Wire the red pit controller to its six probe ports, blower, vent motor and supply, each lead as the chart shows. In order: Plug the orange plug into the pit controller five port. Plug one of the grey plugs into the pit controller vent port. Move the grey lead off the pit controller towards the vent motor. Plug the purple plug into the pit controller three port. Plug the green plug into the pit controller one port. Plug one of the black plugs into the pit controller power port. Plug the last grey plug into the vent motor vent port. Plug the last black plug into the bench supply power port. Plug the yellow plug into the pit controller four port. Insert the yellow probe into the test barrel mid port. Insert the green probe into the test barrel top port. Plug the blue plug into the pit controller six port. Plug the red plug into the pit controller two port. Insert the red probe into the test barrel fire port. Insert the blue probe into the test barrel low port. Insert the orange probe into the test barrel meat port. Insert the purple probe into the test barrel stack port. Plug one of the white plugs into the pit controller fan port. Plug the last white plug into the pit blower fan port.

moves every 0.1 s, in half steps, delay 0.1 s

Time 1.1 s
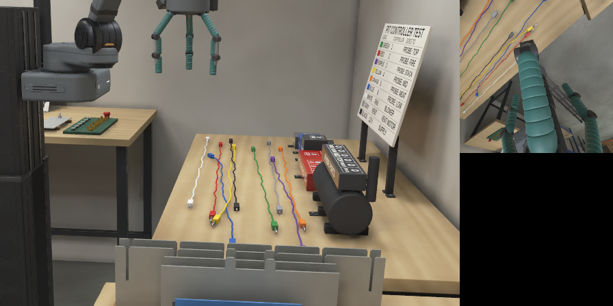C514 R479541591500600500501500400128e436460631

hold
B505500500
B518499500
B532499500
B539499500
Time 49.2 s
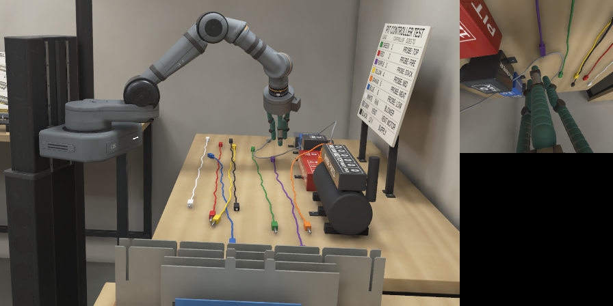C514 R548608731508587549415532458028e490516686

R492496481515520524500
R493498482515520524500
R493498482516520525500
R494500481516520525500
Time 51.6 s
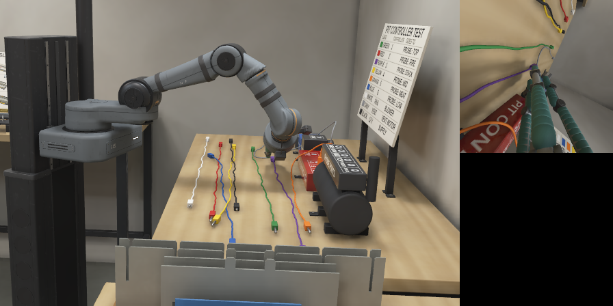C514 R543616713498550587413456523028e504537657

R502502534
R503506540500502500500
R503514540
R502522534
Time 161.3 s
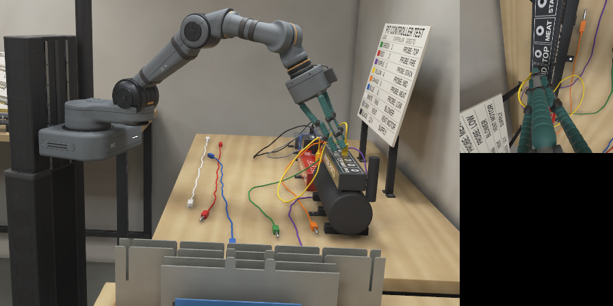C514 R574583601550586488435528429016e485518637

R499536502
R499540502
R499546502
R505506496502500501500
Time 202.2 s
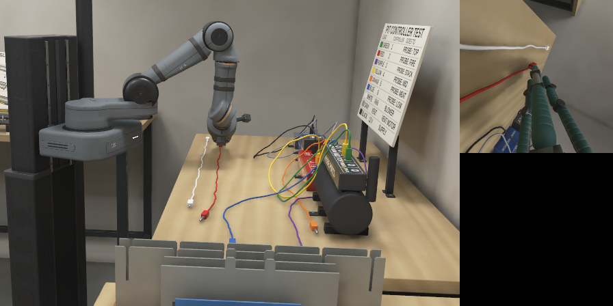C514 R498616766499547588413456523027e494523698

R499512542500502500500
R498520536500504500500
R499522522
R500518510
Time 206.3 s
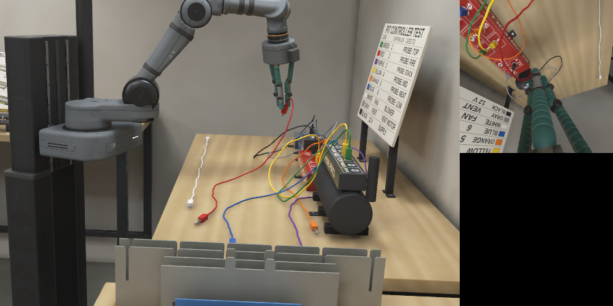C514 R549573697515598515403517481016e479506679

R575496434470484483500
R570502440469484482500
R565508444470484480500
R561518448472482481500
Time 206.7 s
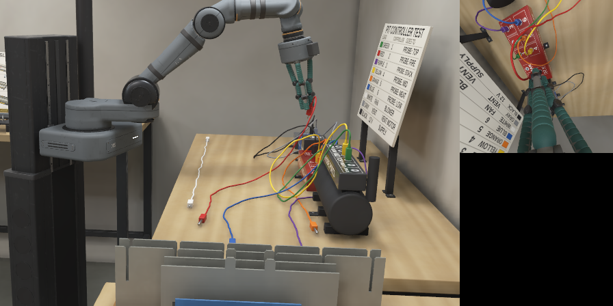C514 R565572682526596495409523465016e488513679

R560532447472484484500
R556556449478488486500
R548576456486492489500
R532580467
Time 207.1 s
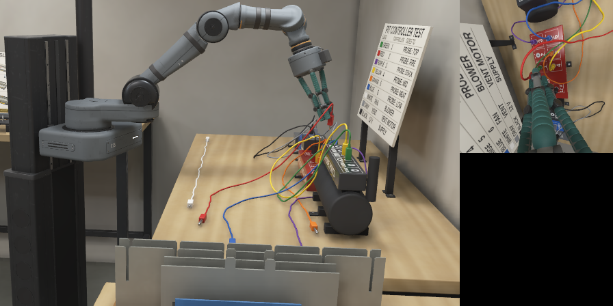C514 R578579670539590480417525450016e491516679

R517574480500498497500
R509562492
R504548495
R502532497
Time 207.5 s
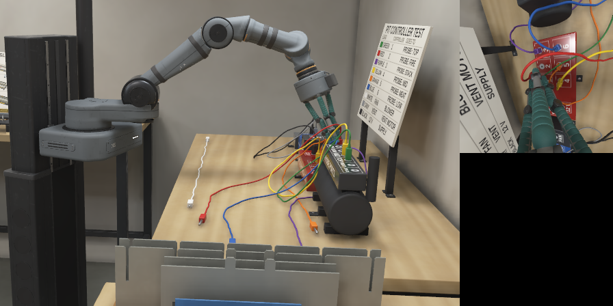C514 R584595665542588478419525448016e495520677

R501522498
R500512500
hold
hold
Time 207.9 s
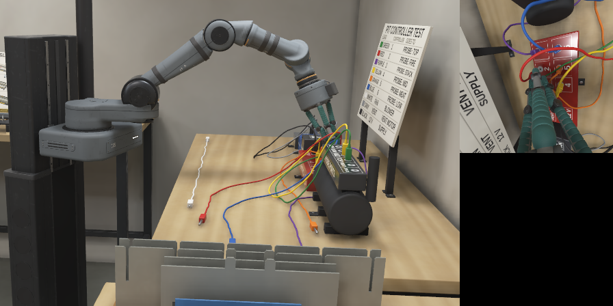C514 R584600664542588479419526448016e496521676

R500500500
hold
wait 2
R500502500
R498504499
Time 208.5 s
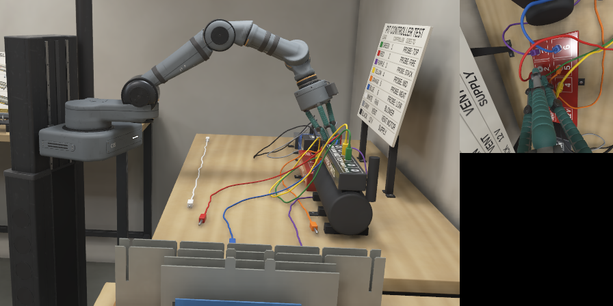C514 R584600664542588479419526448016e496521676

R498508499
R498510499
R500512500
R500512500
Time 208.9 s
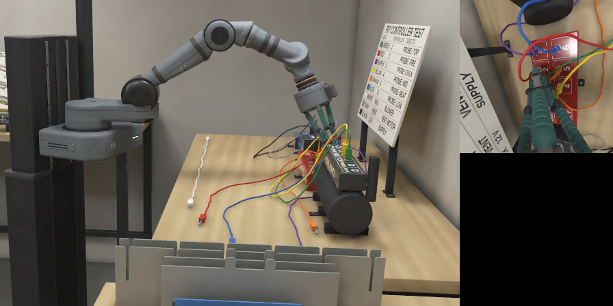C514 R584602664542588479419526448016e496521676

R500512500
R500512500
R500512500
R501514498
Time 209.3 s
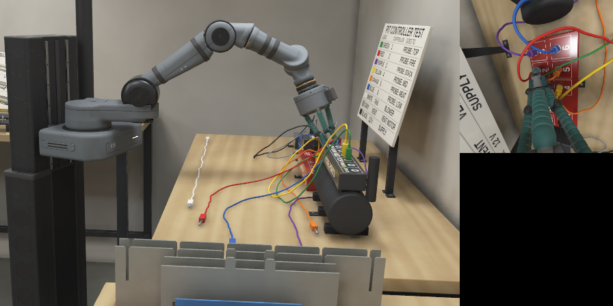C514 R584604664542588479419526448016e496522676

R501514498
R500514500
R500518500
R500518500
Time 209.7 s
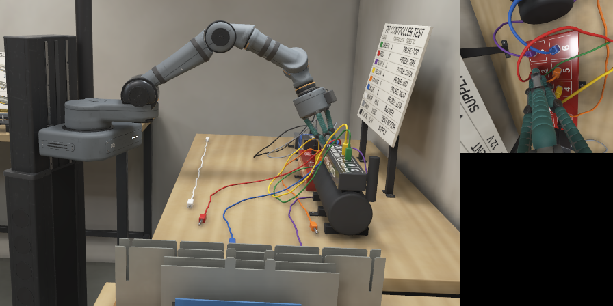C514 R584606664542588479419526448016e497522676

R500520500
R501524498500500503500
R501528498
R500532500
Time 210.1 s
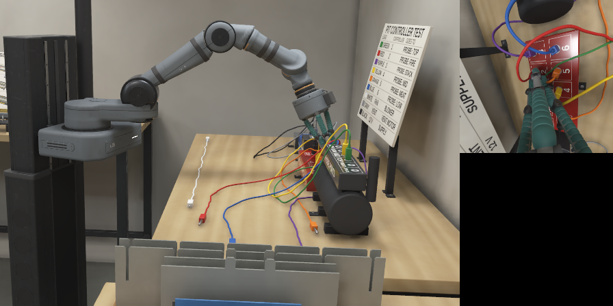C514 R584607664543588478419526447016e497522677

R500532500
R498534499
R498538499
R506506499500500500500
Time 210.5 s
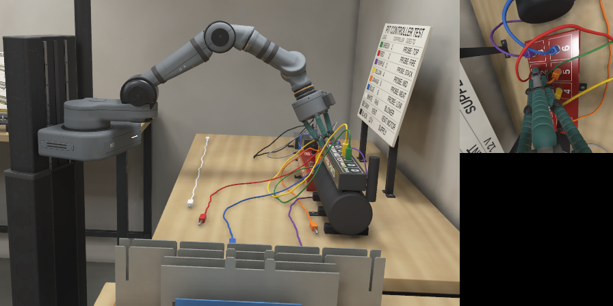C514 R584607664544587478420527447016e497523677

R503506500502500504500
hold
hold
hold
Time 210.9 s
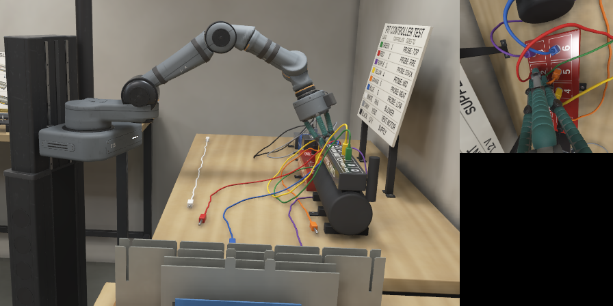C514 R584607664543588478419527447016e497522677

hold
R503502500
hold
hold
hold
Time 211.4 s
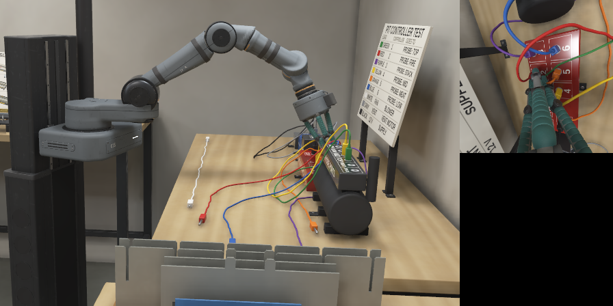C514 R584607664543588478419526447016e497522677

hold
R500500500
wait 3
R500500500500500500511
hold
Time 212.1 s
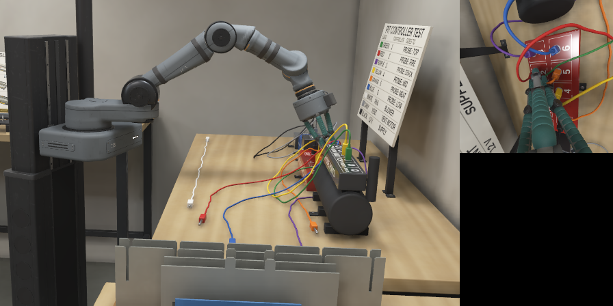C514 R584607664543588478419526447016e497522677

hold
hold
hold
hold
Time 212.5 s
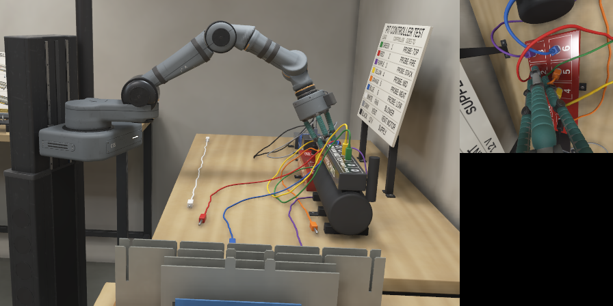C514 R584607664543588478419526447027e497522677

R499496502
R490482503500500503500
R484460505
R478436506
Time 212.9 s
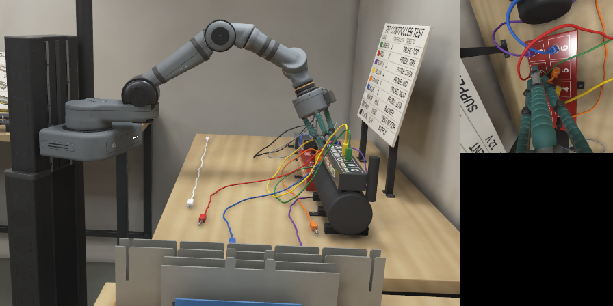C514 R583604665542588479419525447027e496521677

R473418502
R468406496500500503500
R464404488498496506500
R456410482493488512500
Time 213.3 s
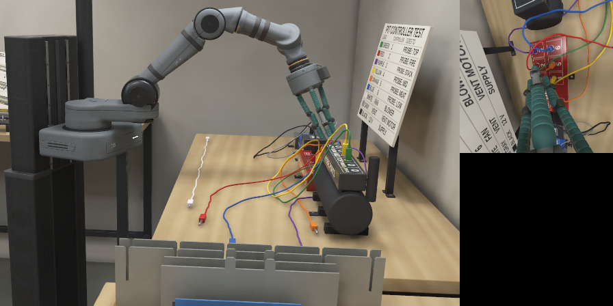C514 R576586665541589479419525447027e488513676

R454422478490482520500
R455442476489480524500
R458464473490478527500
R459478472487476528500
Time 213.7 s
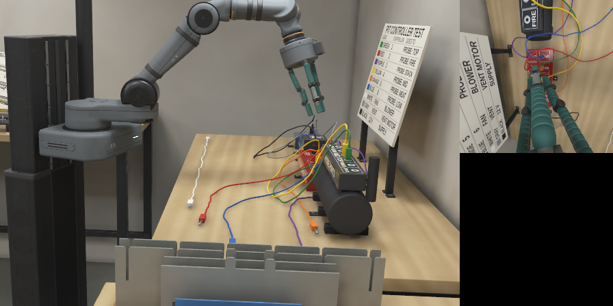C514 R565569659530593477426507433027e485510673

R457488470487476528500
R456498469487478528500
R454506465487478528500
R452514464488476529500
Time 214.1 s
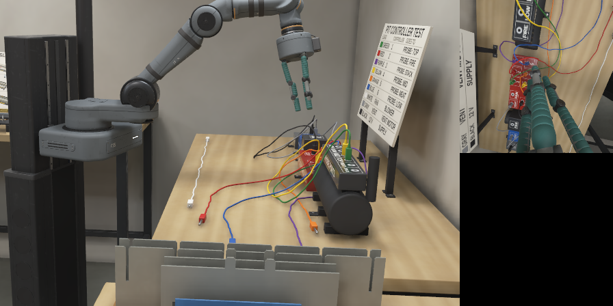C514 R557567653518595473438489422027e487511672

R450518463488476529500
R449524462487478528500
R449530462488478526500
R449536462488476526500
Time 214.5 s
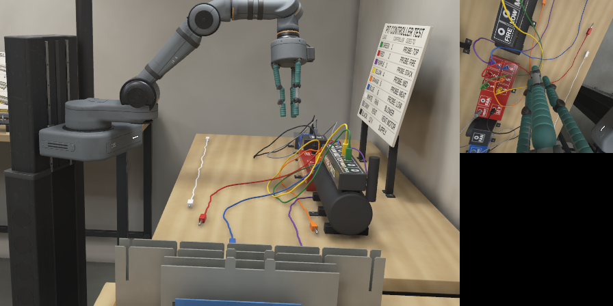C514 R546572644504594466458471414027e485510670

R448538459488476526500
R450540460490478527500
R450542460490476527500
R451544458488476526500
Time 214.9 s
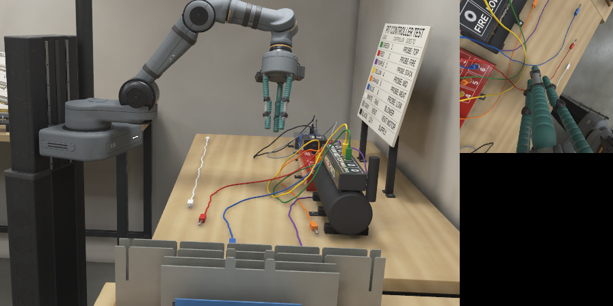C514 R535580635493590457481457412027e482508668

R452544461489476524500
R453542462489476524500
R454542461489476524500
R456540462489476524500
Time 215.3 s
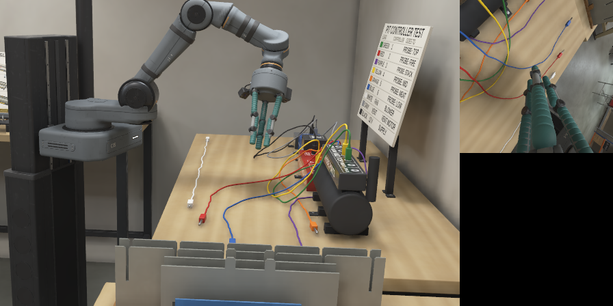C514 R525590626485584447507448415027e480507666

R458538463488476523500
R459538464488476523500
R459534464489476524500
R462532464489476524500
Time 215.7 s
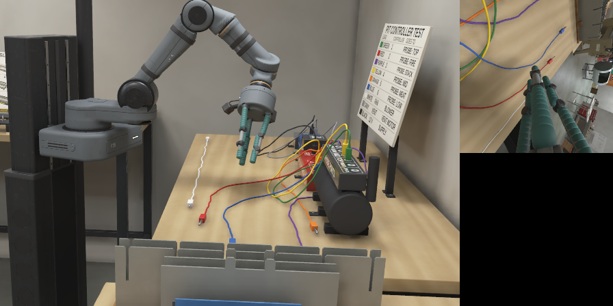C514 R515599617482575436533443424027e481507665

R464530465488476523500
R464526468488476523500
R466524469488476526500
R468520469488476526500
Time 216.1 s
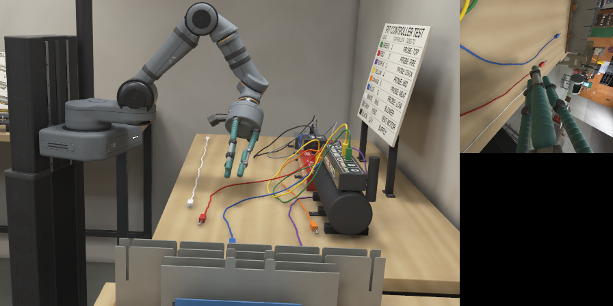C514 R507605609482565426556445438027e484510664

R468518466488476523500
R463516462488476523500
R461514458490478523500
R461510456491482518500
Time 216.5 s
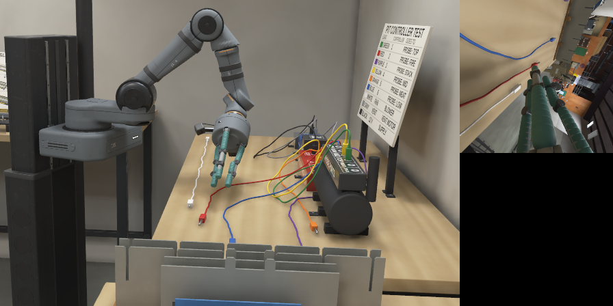C514 R499609601486554417576452456027e488514663

R464510455493488512500
R472516464
R482520477499500502500
R493520490
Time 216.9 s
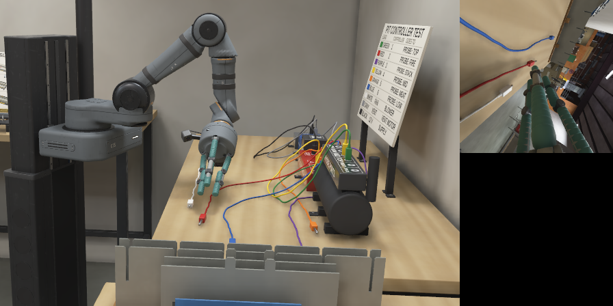C514 R493612592488550414583457464027e489517657

R498516496
hold
hold
hold
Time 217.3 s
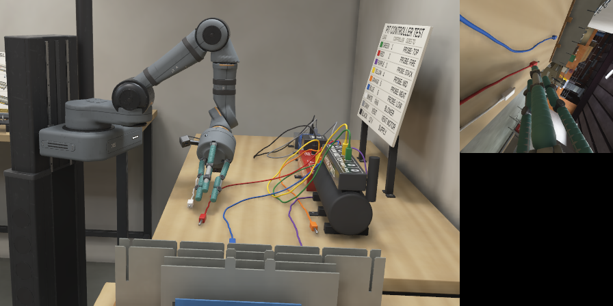C514 R492615591488550414583457464027e492520655

R501500488
R501500476
R498504463500498500500
R495510456
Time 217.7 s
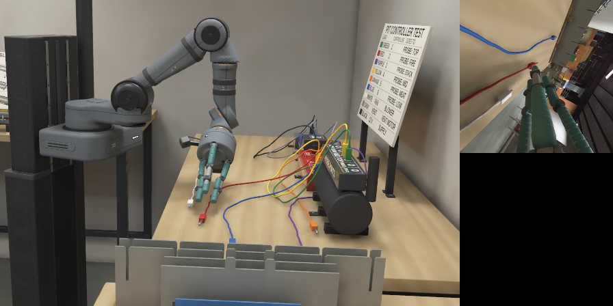C514 R492615588488550414583457464027e491520653

R494518458500498500500
R496524465501498498500
R500524477
R500520490500498500500
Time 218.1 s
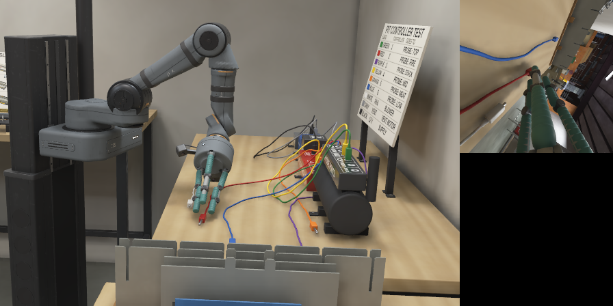C514 R491620579489550414583457464027e492523644

R501514498
R500508500
hold
hold
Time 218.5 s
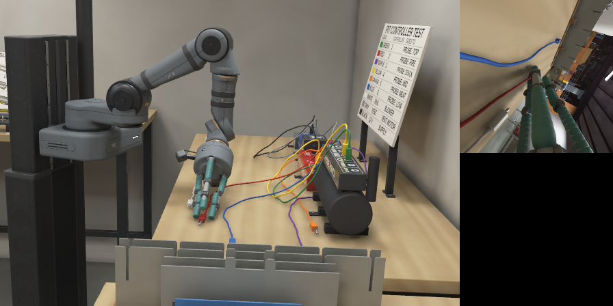C514 R491622579490550414583457465027e493526643

hold
R500502500500500500490
R500502500500500500490
R500502500502500501473
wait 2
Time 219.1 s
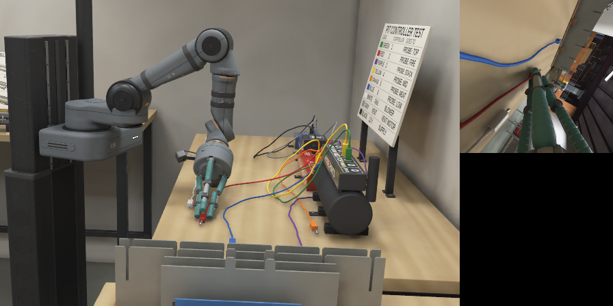C514 R491622579490550414583457465018e493526643

hold
hold
hold
hold
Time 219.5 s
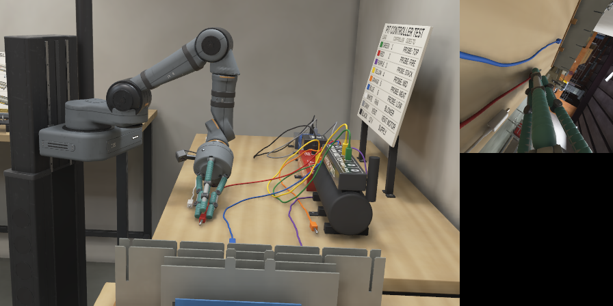C514 R491622579490550414583457465016e493526643

hold
R504482508
R508462516501502498500
R516448525506506492500
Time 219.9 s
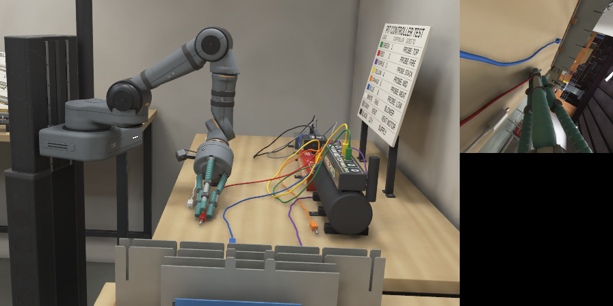C514 R492621579490550414583457465016e492525643

R527442528508512486500
R532446527512518481500
R534456525516522479500
R530464523517522478500
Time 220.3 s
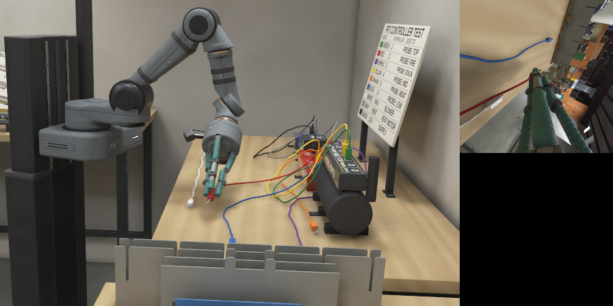C514 R497609585488557419575452455016e483512648

R529468522516522475500
R529468522516522475500
R530468520515520476500
R532468521515520476500
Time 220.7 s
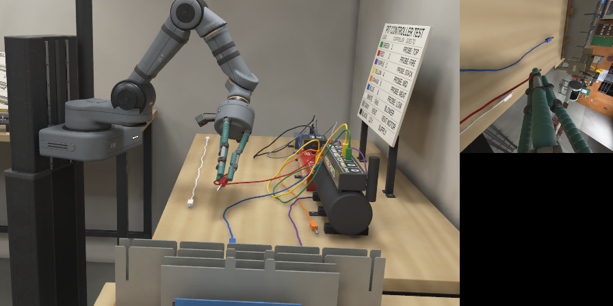C514 R503601590486570430557448436016e475505650

R533468522517522478500
R533468522518522476500
R533468522516522475500
R534466525515522476500
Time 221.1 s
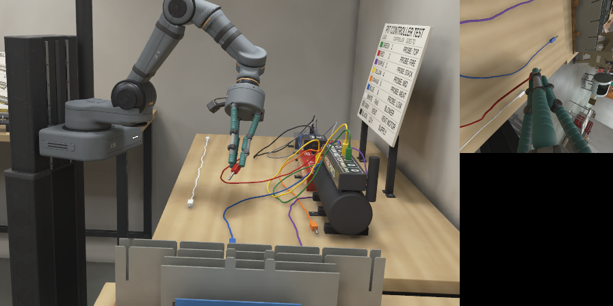C514 R511594596489581442536449422016e470503650

R536466525517520478500
R536468525518520476500
R538468523516522475500
R538466523515522476500
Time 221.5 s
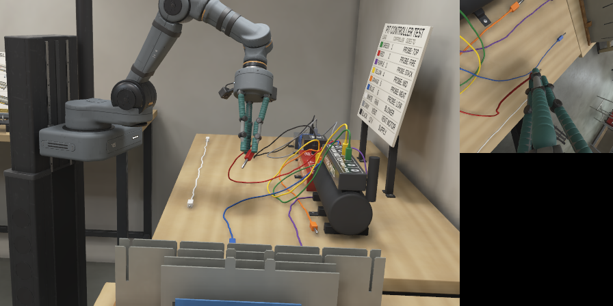C514 R519587602496589455513455411016e468501650

R538468526517522478500
R539468524518522476500
R540468523516520475500
R540468523516520475500
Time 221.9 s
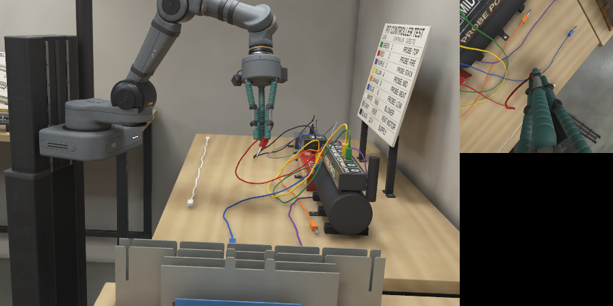C514 R527579607505594467490467406016e467501649

R540470523516522475500
R540472523515522476500
R542472521515520476500
R543472522516520475500
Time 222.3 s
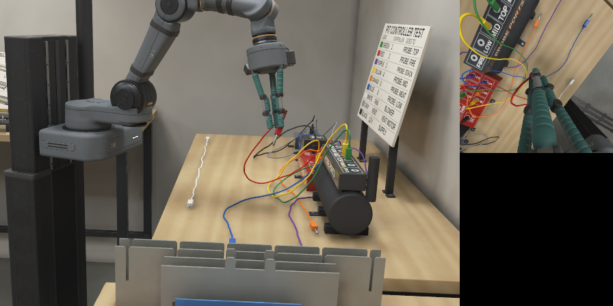C514 R536572613518596477469483406016e467501648

R543474520518522476500
R543476520518520476500
R546478519516520475500
R550478520516522475500
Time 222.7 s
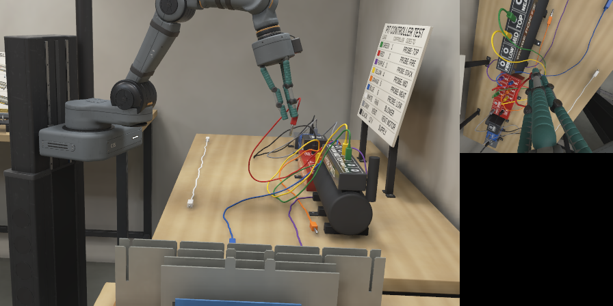C514 R546567617532594486453502412016e466501648

R556480522516522475500
R573486520514518478500
R586494519510514483500
R582512517506508489500
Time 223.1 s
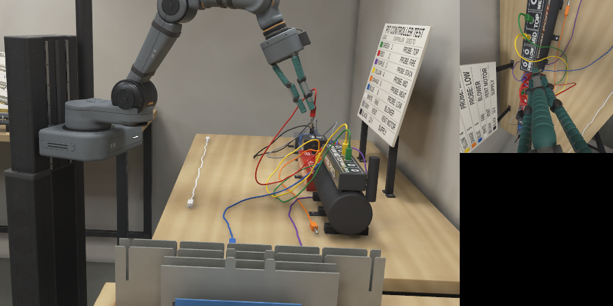C514 R559562622546588491442522422016e469502648

R567528510
R545534504
R526536499
R513528500
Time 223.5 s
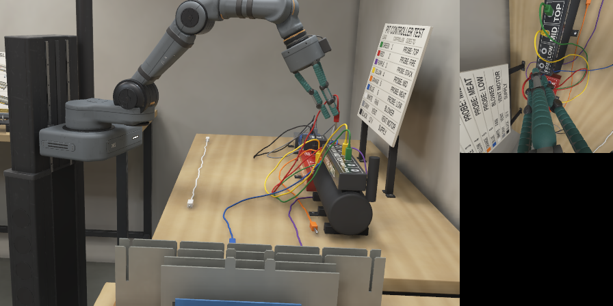C514 R573567625549587491440527425016e480509648

R506518499
R501510498
hold
hold
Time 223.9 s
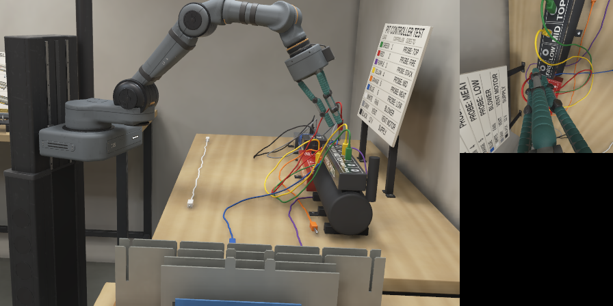C514 R575572625550586491440527425016e482510648

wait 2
R502502501
R502506501
R500508500
R499510502
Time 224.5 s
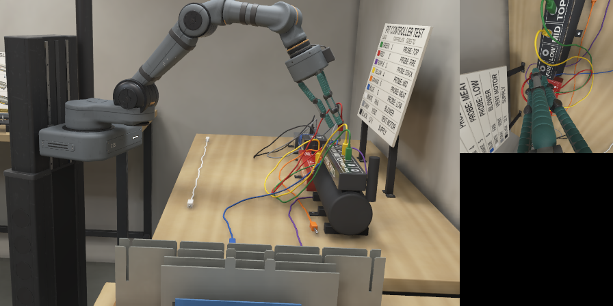C514 R575573625550586491440527425016e482511648

R500510500
R500510500
R500512500
R500512500
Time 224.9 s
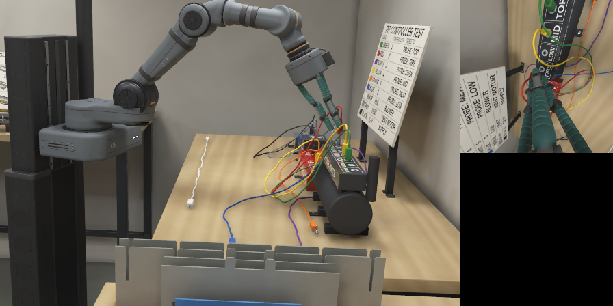C514 R575575625550586491440527425016e482510648

R500510500
R500510500
R500510500
R500510500
